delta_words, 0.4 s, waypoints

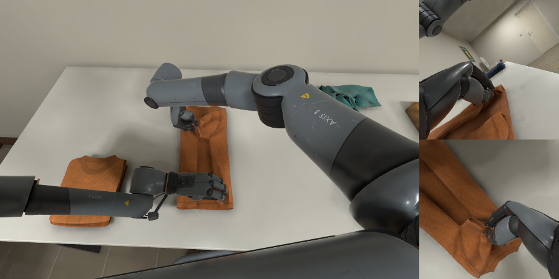R -52 605 477, 71 69 16, -67 73 -16, 0, tips 16 45 120, 25 58 124, 6 58 123, -13 53 121. L 28 608 199, 66 75 -3, -75 66 0, 0, tips 16 -45 121, 24 -57 124, 6 -55 124, -13 -51 121. Base. Head -9 56. Camera 1441, 0 83 56, 100 0 0

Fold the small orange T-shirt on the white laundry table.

R left 8 down 4 tipaway 1 tipright 1t505522488i498482492m500493497r500500500 L left 8 down 2 tipright 1t505474486i498518492m500509496r500500500 B500500500 E500499
